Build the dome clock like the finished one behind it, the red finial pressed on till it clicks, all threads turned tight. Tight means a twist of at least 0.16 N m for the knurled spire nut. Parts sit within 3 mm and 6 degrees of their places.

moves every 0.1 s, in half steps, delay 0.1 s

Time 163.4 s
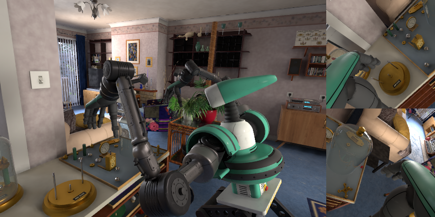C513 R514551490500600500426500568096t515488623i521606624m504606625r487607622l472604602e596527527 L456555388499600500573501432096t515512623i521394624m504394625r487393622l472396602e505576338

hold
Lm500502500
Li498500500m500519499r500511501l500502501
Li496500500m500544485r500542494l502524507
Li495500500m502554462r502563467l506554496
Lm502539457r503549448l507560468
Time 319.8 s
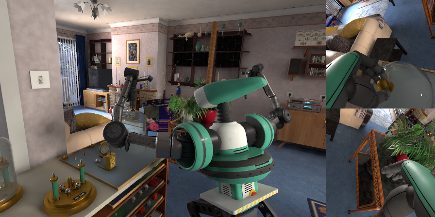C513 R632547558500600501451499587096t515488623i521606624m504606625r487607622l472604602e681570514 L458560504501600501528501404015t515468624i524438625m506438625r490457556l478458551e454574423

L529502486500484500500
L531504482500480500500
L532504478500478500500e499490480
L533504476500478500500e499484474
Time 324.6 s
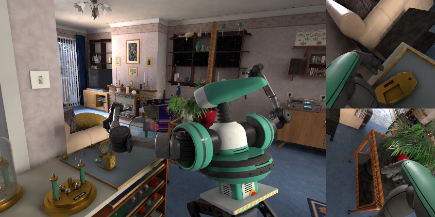C513 R632547558500600501451499587096t515488623i521606624m504606625r487607622l472604602e681570514 L418615533501600501567500426067t515494624i524412625m506413626r490459566l479461559e456584434

L499518502
hold
hold
hold
L500512500
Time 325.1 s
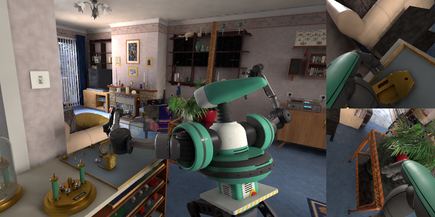C513 R632547558500600501451499587096t515488623i521606624m504606625r487607622l472604602e681570514 L417621534501600501568500427067t515494624i524412625m506413626r490459566l479461559e456586435

L500526500
L500530500
L500524500t500496500i500503500m500503500
L500518500t500494500i500505500m500505500
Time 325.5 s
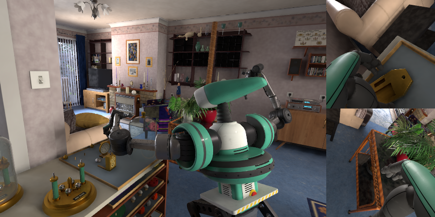C513 R632547558500600501451499587096t515488623i521606624m504606625r487607622l472604602e681570514 L417625535501600501568500427067t515494624i524412625m506413626r490459566l479461559e456588434

L501514498t500494500i500505500m500505500
Lt500495500i500505500m500505500
Lt500496500i500505500m500502500
Lt500499500i500501500m500501500
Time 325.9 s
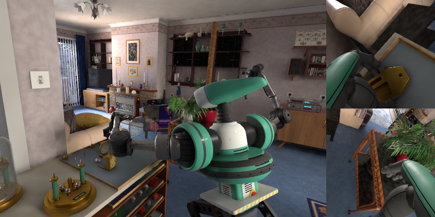C513 R632547558500600501451499587096t515488623i521606624m504606625r487607622l472604602e681570514 L417628534501600501568500427056t515489624i524417625m506418626r490459566l479461559e456589434

Lt501492500i499503500m500504499r500500499
Lt501485498i499506499m500507498r500500497l500500498
Lt501480497i499509499m500509498l501500497
Lr500500497
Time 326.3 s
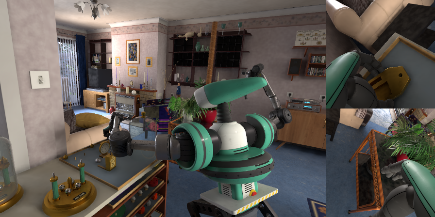C513 R632547558500600501451499587096t515488623i521606624m504606625r487607622l472604602e681570514 L417628534501600501568500427054t515487624i523419625m506419625r490459564l479461558e456589434

Lt501480497i500510499m500511498r500500497l501499497
L500498500
L500490500r499500497l500500498
L500482500i499510499l500500498
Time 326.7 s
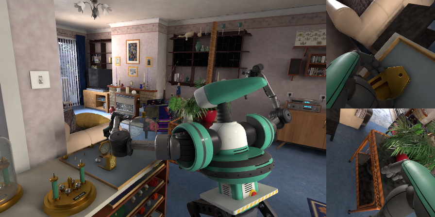C513 R632547558500600501451499587096t515488623i521606624m504606625r487607622l472604602e681570514 L417628534501600501568500427053t515487624i524419625m506419625r491459561l479460555e456589434

L500474500m500510498r500499497l500500498
L500470500
L500478500r500499498l500499498
hold
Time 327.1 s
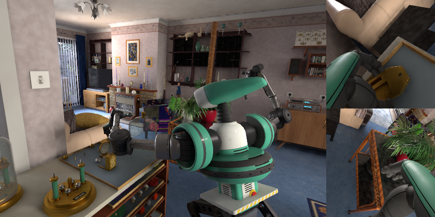C513 R632547558500600501451499587096t515488623i521606624m504606625r487607622l472604602e681570514 L417623535501600501568501427053t515487624i524419625m506419625r490459557l479460552e456587434

hold
Lr500499499l500499499
hold
R501496498 L503494499
R501488496e500492500 L503484499e504494501
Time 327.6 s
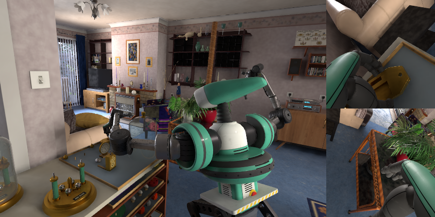C513 R632547558500600501451499587096t515488623i521606624m504606625r487607622l472604602e681570514 L417623535501600501568500427053t515487624i524419625m506419625r490458556l478459551e456587435

R502478494e501482498 L501472498501500503500e507488503
R504468495502500501500e505470493 L501464498e512480503
R503462497e506462490 L501460496e515472506
R503454497e504454491 L501452498e517464507
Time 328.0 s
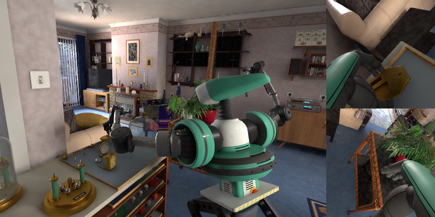C513 R632541557499600502451498587096t515488623i521606624m504606625r487607622l472604602e681566514 L417616534500600502568502427053t515487624i524419625m506419625r490458556l478459551e458585435

R501448498e499450497 L502446501e518462509
R501454498e499456497 L501454498e517462507
R500458500e502458494 L500458500e517460505
R500460500e504456491 L500458500e517460507
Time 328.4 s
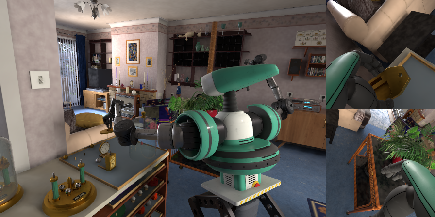C513 R632531557499600501451499587096t515488623i521606624m504606625r487607622l472604602e681556513 L417606534500600502568501427053t515487624i524419625m506419625r490458556l478459551e461576436

R501462498e504458491 L503460499e516462504
R501466498e506462491 L503466499e516462504
R500462500e503460493 L500462500e517458505
R500458500e503456493 L500456500e517456507
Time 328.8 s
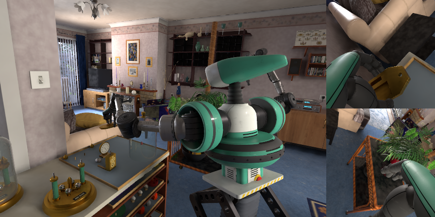C513 R632522557499600501451499587096t515488623i521606624m504606625r487607622l472604602e682547511 L417597534500600502568502427053t515487624i524419625m506419625r490458556l478459551e465568438

R502460501e502458494 L500458500e517458507
R502462501e502460494 L500464500e517460507
R500462500e503460493 L500464500e515458506
R500462500e502460494 L500462500e515458506
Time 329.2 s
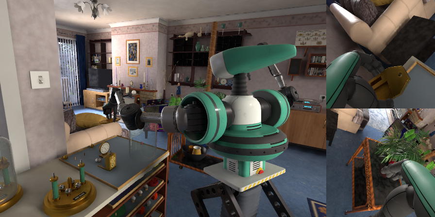C513 R632513557499600501451499587096t515488623i521606624m504606625r487607622l472604602e682537510 L417589534500600502568502427053t515487624i524419625m506419625r490458556l478459551e468558440

R500464500e501462496 L501462498e515460506
R500460500e499460497 L503460499e517458507
R500458500e500456496 L500458500e518452509
R500458500e502456494 L500458500e518450509
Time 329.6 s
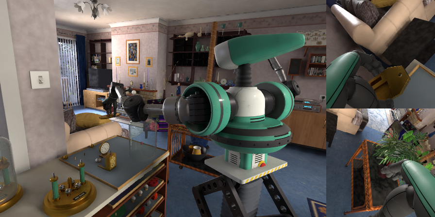C513 R632505557499600501451499587096t515488623i521606624m504606625r487607622l472604602e682529509 L417580534500600502568502427053t515487624i524419625m506419625r490458556l478459551e472549441

R500458500e500456496 L501458498e516450508
R500456500e499454497 L502456501e518448509
R499458502e500454496 L502458501e517448511
R499458502e500456496 L500458500e517448511
